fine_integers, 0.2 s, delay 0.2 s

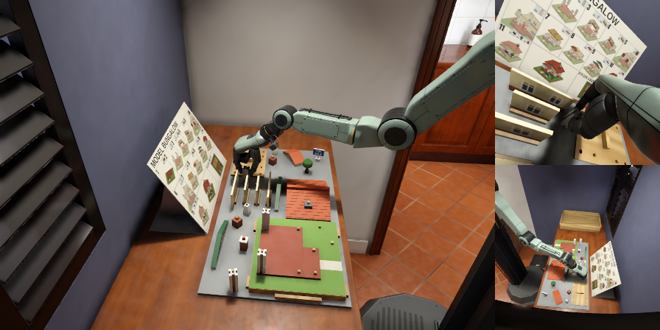R 770 -65 70, 5 1 -100, 100 3 5, 7, tips 20 36 149, 21 71 150, 8 53 88, -13 48 78. Base. Camera 419 915 809, 27 -78 -57, -95 -32 -1
76955,-6477,6956,21651,22347,628,721,1959,3569,14867,2137,7145,14995,828,5256,8814,-1330,4846,7846,0,0,0

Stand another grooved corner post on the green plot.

76966,-6476,7128,21650,22346,629,0,2067,5037,14440,2311,5863,14552,829,5259,8224,-1330,4848,7355,13,0,0
